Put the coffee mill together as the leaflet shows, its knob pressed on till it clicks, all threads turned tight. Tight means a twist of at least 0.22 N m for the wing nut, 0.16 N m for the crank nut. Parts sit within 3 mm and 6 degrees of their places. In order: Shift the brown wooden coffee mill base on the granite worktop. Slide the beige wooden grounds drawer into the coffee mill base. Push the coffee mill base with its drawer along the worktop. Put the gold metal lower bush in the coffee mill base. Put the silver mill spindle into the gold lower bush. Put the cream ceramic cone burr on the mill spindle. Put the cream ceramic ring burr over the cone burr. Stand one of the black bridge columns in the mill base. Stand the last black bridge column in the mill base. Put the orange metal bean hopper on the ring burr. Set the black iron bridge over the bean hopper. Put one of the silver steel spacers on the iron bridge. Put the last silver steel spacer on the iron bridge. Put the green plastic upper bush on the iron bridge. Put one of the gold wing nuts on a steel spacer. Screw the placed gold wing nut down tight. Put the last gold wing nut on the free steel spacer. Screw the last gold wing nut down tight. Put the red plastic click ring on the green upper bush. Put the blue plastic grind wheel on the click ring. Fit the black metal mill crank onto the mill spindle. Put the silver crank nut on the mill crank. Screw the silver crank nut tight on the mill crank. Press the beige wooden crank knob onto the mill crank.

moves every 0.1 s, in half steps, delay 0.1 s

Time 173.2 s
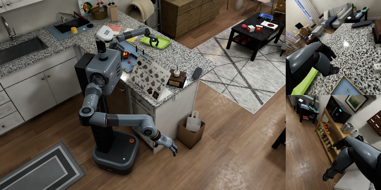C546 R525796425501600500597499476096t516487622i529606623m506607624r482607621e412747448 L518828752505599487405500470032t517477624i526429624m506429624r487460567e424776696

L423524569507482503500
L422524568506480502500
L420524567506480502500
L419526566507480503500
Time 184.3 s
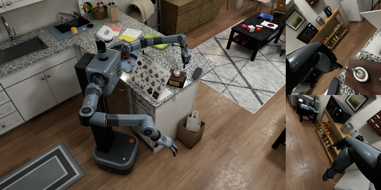C546 R525795425501600500597499476096t516487622i529606623m506607624r482607621e412747448 L585814656503600500460501591007t517465623i525441624m506442625r486458556e490775680

L501500498
L501500498
L503500500
L504500501
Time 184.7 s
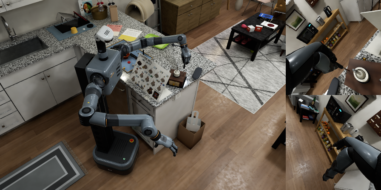C546 R525795425501600500597499476096t516487622i529606623m506607624r482607621e412747448 L585814656503600500460501591007t517465623i525441624m506442625r486458556e490775680

L503500503
L499500504
hold
L496500502
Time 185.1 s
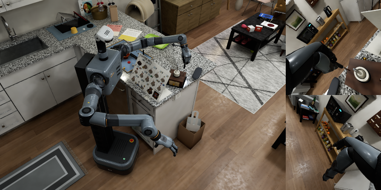C546 R525796425501600500597499476096t516487622i529606623m506607624r482607621e412747448 L586814656503600500460501591007t517465623i525441624m506442625r486458556e490775680

L494500501
L496500499
L498500496
hold
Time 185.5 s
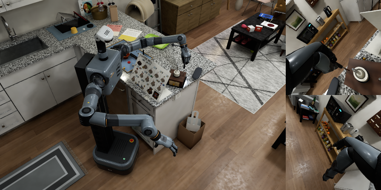C546 R525795425501600500597499476096t516487622i529606623m506607624r482607621e412747448 L585814656503600500460501591007t517465623i525441624m506442624r486458556e490775680

L503502497
hold
L504500498
L504498501
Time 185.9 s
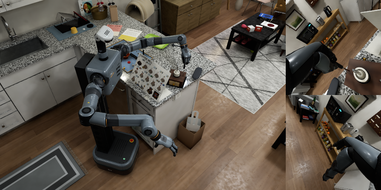C546 R525796425501600500597499476096t516487622i529606623m506607624r482607621e412747448 L585815656503600500460501591007t517465623i525441624m506442624r486458556e490775680

L500500503
L496502502
L496502502
hold
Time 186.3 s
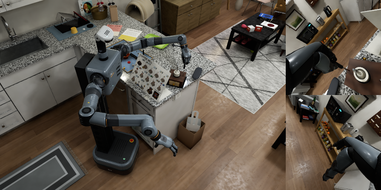C546 R525796425501600500597499476096t516487622i529606623m506607624r482607621e412747448 L585815656502600500460501591007t517465623i525441624m506442624r486458556e490775680

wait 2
L500502500
L497508500499500502500
L497524500
L499538502
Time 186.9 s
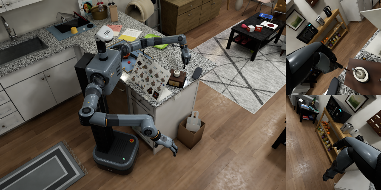C546 R525796425501600500597499476096t516487622i529606623m506607624r482607621e412747448 L585816656502600500460501591007t517465623i525441624m506442624r486458556e490776680

L499550502
L499564502
L503562500
L500556500
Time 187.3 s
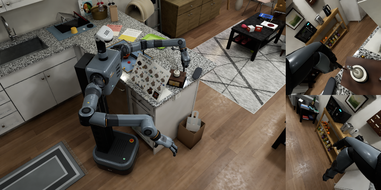C546 R525796425501600500597499476096t516487622i529606623m506607624r482607621e412747448 L585826656502600500460501591006t517464623i525441624m506442624r486458556e490780679

L497548500t501492498i500503499
L497540500t501493498i500502499m500506497
L497528500
L497516500t501494499m500505498
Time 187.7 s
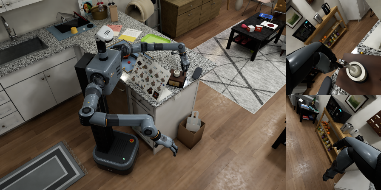C546 R525796425501600500597499476096t516487622i529606623m506607624r482607621e412747448 L585837656502600500460501591007t517465623i525441624m506442624r486458556e490784676

L497508500t500498500i500501500m500502500
Lt500501500i500499500m500499500
Li500499500
Lt500502499i500498500m500498499
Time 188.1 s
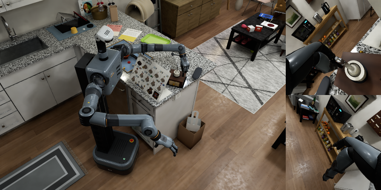C546 R525796425501600500597499476096t516487622i529606623m506607624r482607621e412747448 L585840656502600500460501591008t516466624i525441624m506441625r486458556e490785676

L498498499t500502499i500497500m500498499
Lt500506500i501494500m500494500r500501502
Lt500507500i501494500m500492500r500501505
Lm500494501r500501505
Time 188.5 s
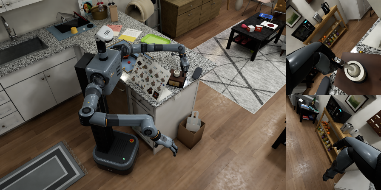C546 R525796425501600500597499476096t516487622i529606623m506607624r482607621e412747448 L585840656502600500460501591015t516469623i525437624m506437624r487458557e490785676

Lm500498500r500501506
Lr500501505
Li500499501r500501504
hold
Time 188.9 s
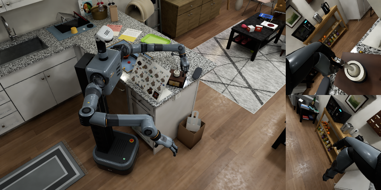C546 R525796425501600500597499476096t516487622i529606623m506607624r482607621e412747448 L585839656502600500460501591025t516474623i525433624m506432624r487459564e490785676

Lr500500501
Lr500500501
L500498500
L500484500e499486507
L500464500
L499444502
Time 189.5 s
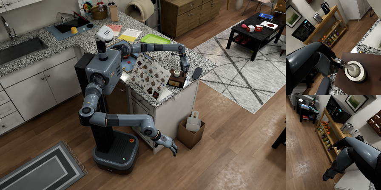C546 R525796425501600500597499476096t516487622i529606623m506607624r482607621e412747448 L585838656502600500460501591026t516474623i525432625m506432624r487460567e490784677

L496434505500498500500t501503500i500497499m500497500
L488438534500492500500
L474454567500484500500i500498500
L465476588499478502500
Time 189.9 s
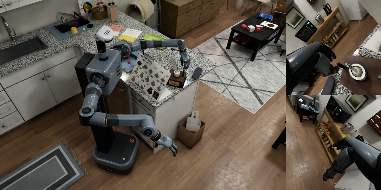C546 R525796425501600500597499476096t516487622i529606623m506607624r482607621e412747448 L584825659502600500457501590030t517476623i526430624m506430624r487460567e488779681

L459494598499476502500
L455504600500476500500
L454506599500478500500
L450508596502478501500e449480528
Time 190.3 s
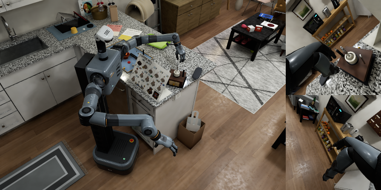C546 R525795425501600500597499476096t516487622i529606623m506607624r482607621e412747448 L575822680502600500442501581031t517477623i526429625m506429624r487460567e476774690

L447510591500478503500
L443512590499478502500
L441514592500480500500
L438514589502480501500
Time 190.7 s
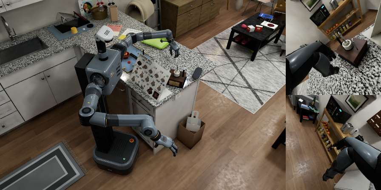C546 R525796425501600500597499476096t516487622i529606623m506607624r482607621e412747448 L564824701501600500429501570031t517477623i526429625m506429624r487460567e464771695

L435516587502478501500
L433516582500478500500e450496511
L430516580499480502500
L427518577500480503500
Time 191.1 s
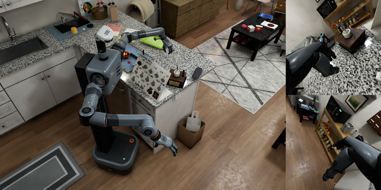C546 R525795425501600500597499476096t516487622i529606623m506607624r482607621e412747448 L550828720502600500418501558031t517477623i526429625m506429624r487460567e452772698

L424520575502480501500
L422520574502480501500
L421520570499480502500
L419522566499480502500e460502499
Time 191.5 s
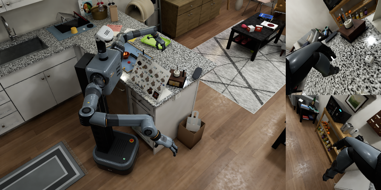C546 R525795425501600500597499476096t516487622i529606623m506607624r482607621e412747448 L533832737501600501410500544031t517477623i526429625m506429624r487460567e442773698

L414524565500478500500e457500499
L414522562500478500500
L414524559502478501500
L415528555502478501500
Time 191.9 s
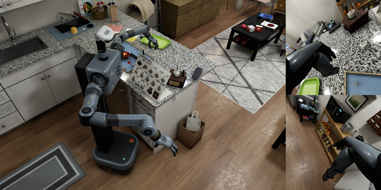C546 R525795425501600500597499476096t516487622i529606623m506607624r482607621e412747448 L514836752501600500404501529031t517477623i526429625m506429624r487460567e433774698

L416528550499478502500
L429528540499478502500
L445526530502482501500e480502496
L464522519502488501500
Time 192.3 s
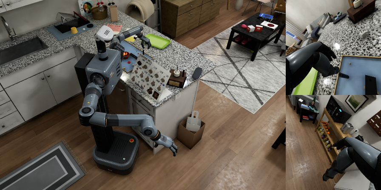C546 R525795425501600500597499476096t516487622i529606623m506607624r482607621e412747448 L496842763500600500401500512031t517477623i526429625m506429624r487460567e426777696

L478518511500494500500
L492512504
hold
hold
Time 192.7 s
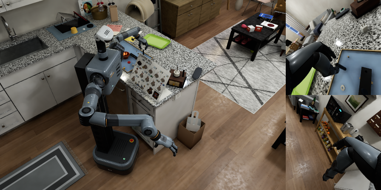C546 R525796425501600500597499476096t516487622i529606623m506607624r482607621e412747448 L490846766500600500400500506031t517477623i526429625m506429624r487460567e425778695

hold
L500508500
L499518502
L500524500
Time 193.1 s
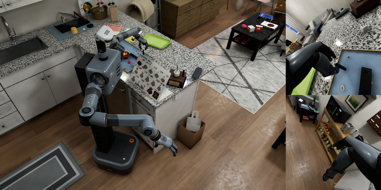C546 R525796425501600500597499476096t516487622i529606623m506607624r482607621e412747448 L491847766500600500400500506031t517477623i526429625m506429624r487460567e425778695

L500528500
L500532500
L500530500
L500520500
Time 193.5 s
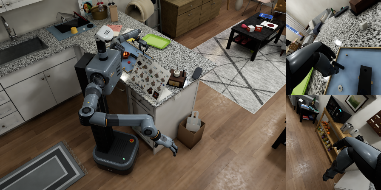C546 R525795425501600500597499476096t516487622i529606623m506607624r482607621e412747448 L491853766500600500400500506031t517477623i526429625m506429624r487460567e428781695

L500510500
hold
hold
Lt500498501i500503500m500503500
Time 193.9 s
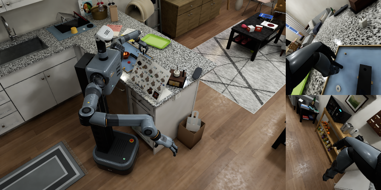C546 R525795425501600500597499476096t516487622i529606623m506607624r482607621e412747448 L491856766500600501400500506031t517477623i526429625m506429624r487460567e430783695

Lt500496501i500505500m500505500
Lt500496500i500505500
Lt500495500i499505500m500505500
Lt500495500i499505500m500505500
Li499506500m500505500
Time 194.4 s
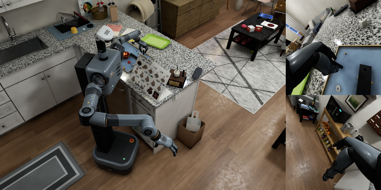C546 R525795425501600500597499476096t516487622i529606623m506607624r482607621e412747448 L491856766500600501400500506022t517473624i525435625m506434624r487460567e430783695

Lt500495500i499506500m500505500
Lt500495500i499506500m500505500
Lt500495500i499506500m500505500
Lt500499500i500503500m500501500
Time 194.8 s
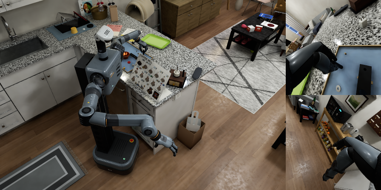C546 R525795425501600500597499476096t516487622i529606623m506607624r482607621e412747448 L491856766500600501400500506010t517468624i524442625m506440625r487460567e430783695

Lt500494498i500503499m500502499r500500499
Lt501489497i500504498m500503498r500500497
Lt501486495i500505497m500505497
Lt501488496i500506497r500500497
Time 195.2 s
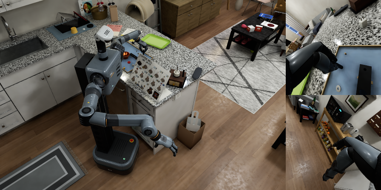C546 R525796425501600500597499476096t516487622i529606623m506607624r482607621e412747448 L491856766500600501400500506008t517467624i524443625m506441625r487460566e430783695

Lt501487496i499507497m500507497r500500497
Lt501488497i499507498r500500497
Lr500500497
L500498500
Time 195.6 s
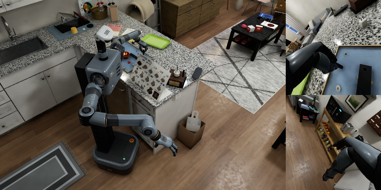C546 R525795425501600500597499476096t516487622i529606623m506607624r482607621e412747448 L490856766500600501400500506006t517465623i524444624m506441624r487460562e430783695

L500484500r500499497
L501468498
L509452495500502500500
L523442485500506500500r500499499
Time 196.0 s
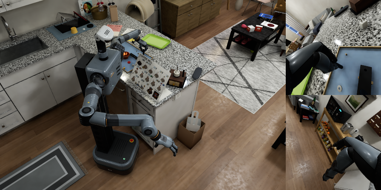C546 R525795425501600500597499476096t516487622i529606623m506607624r482607621e412747448 L491853766500600501400500506006t517466624i524444625m506441624r487459558e428781695

L548442469500516500500e495470509
L569448456500524500500e514474511
L578454448500526500500r500499499e522484510
L579458443500526500500e524482509
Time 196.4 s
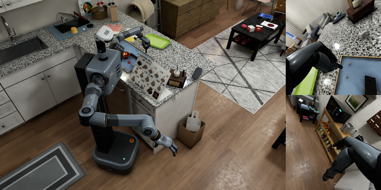C546 R525795425501600500597499476096t516487622i529606623m506607624r482607621e412747448 L500841759500600501402500517006t517465624i524445625m506441624r487458557e427775696

L577462439498526499500
L573462435498524499500
L570464433500524500500
L568464429500524500500
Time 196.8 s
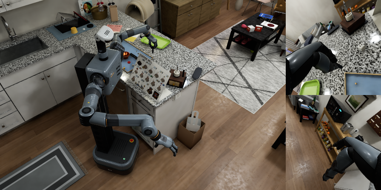C546 R525795425501600500597499476096t516487622i529606623m506607624r482607621e412747448 L518832746500600500407500536006t517465624i524445624m506441624r486457556e432772698

L566464425498524499500e529484505
L563468422500524500500
L558468418500524500500
L554468417498522499500
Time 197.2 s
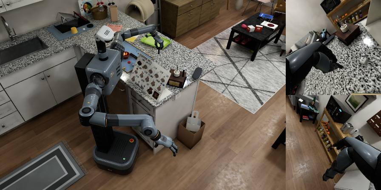C546 R525795425501600500597499476096t516487622i529606623m506607624r482607621e412747448 L532825729500600501415499553006t517465624i524445624m506441624r486457556e439769699

L549470414498524499500
L546470411500524500500e534482502
L543472409499524502500e531480500
L540474406497524500500e532486498
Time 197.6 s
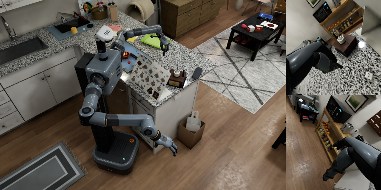C546 R525795425501600500597499476096t516487622i529606623m506607624r482607621e412747448 L544818710500600501426499568006t517465624i524445624m506441624r486457556e445767699

L535476402498524499500e532484498
L531478401500526500500e531480497
L524480404500526500500e535486495
L521484407498526499500e532484495
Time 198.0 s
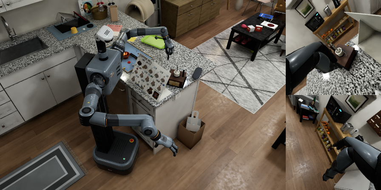C546 R525796425501600500597499476096t516487622i529606623m506607624r482607621e412747448 L552813689499600500441499580006t517465624i524445624m506441624r486457556e453763699

L516492420498524499500
L510500436498520499500
L507504457498514499500
L502510476500508500500
